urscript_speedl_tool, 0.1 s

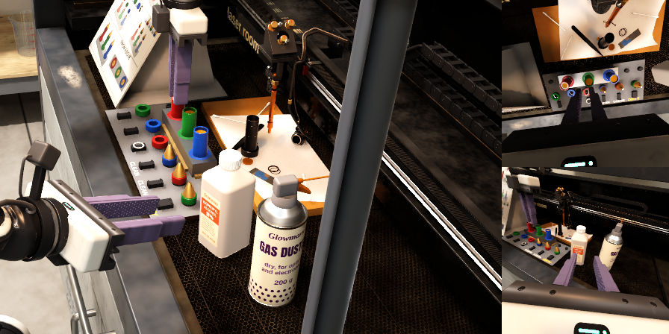R -66 585 724, 66 37 65, 70 0 -71, 41. L -74 612 1095, -1 100 0, 36 0 -93, 19. Base. Camera 726, 5 57 82, 100 -8 0

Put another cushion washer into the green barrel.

speedl(in_tool([0.000, 0.000, 0.000, 0.00, 0.00, 0.00]), a=5) # right
rq_move(173) # right
speedl(in_tool([0.050, 0.035, 0.014, 0.00, 0.00, 0.00]), a=5) # left
rq_move(227) # left
set_base([0.000, 0.000, 0.00])
